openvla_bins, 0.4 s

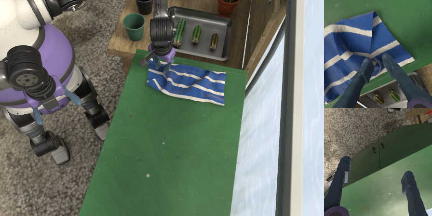R -294 5 770, -1 44 90, 85 -46 24, 100. L 0 -155 1030, 1 41 91, -84 -49 23, 19. Camera 1886, 1 -44 -90

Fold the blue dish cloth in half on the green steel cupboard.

128 128 128 128 128 128 255 131 123 135 126 147 167 47
